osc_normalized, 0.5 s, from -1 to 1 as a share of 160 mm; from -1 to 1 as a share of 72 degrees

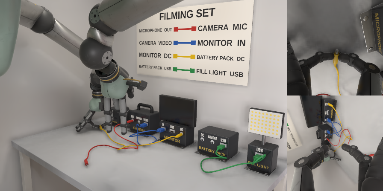R 453 120 220, 61 45 -65, -55 -35 -76, 29, tips 0 -24 145, 23 101 131, 0 23 147, -23 102 129. L 534 529 7, 0 0 -100, 97 -26 0, 7, tips 0 15 128, 23 -99 132, 0 -9 130, -23 -100 132. Base. Camera 65 -567 395, 53 82 -20, 84 -54 0

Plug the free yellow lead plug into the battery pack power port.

[-0.003, -0.001, 0.001, 0.000, 0.000, 0.000, 0.54, 0.000, 0.000, 0.000, 0.000, 0.000, 0.000, 0.000, 0.000, 0.000, 0.000, 0.000, 0.000, -0.047, -0.329, 0.403, -0.014, 0.015, 0.007, 1.00, 0.000, -0.034, -0.019, 0.000, 0.066, 0.048, 0.000, 0.048, -0.028, 0.000, 0.056, 0.043, 0.000, 0.000, 0.000]
